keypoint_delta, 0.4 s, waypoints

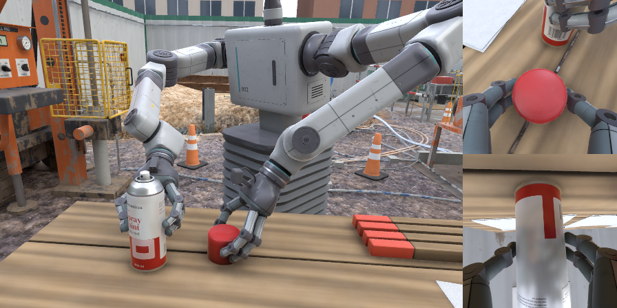R -147 292 492, 3 42 -91, 100 0 3, 58, tips 0 -37 145, 12 39 146, -12 37 147. L -6 340 517, -59 76 -26, -40 0 92, 58, tips 0 38 145, 12 -36 147, -12 -38 146. Camera 371, 1 30 95, 100 -2 0

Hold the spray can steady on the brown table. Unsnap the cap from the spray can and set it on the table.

R500497504495502500506502500t500497500i500503500m500504500 L502497499498502507503502497t500503500i500496500m500497500
